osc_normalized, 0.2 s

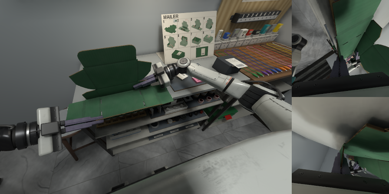R 537 -95 42, 9 94 -33, -97 2 -23, 3. L 385 89 46, 24 -85 -48, 89 -1 46, 3. Base. Head -18 49. Camera 144 -24 408, 62 -20 -76, -31 -95 0

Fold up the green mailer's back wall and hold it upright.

[0.014, 0.004, -0.019, -0.004, 0.035, -0.002, 0.99, 0.057, -0.002, 0.016, 0.002, 0.297, -0.001, 0.99, 0.000, 0.000, 0.000, 0.000, 0.000]
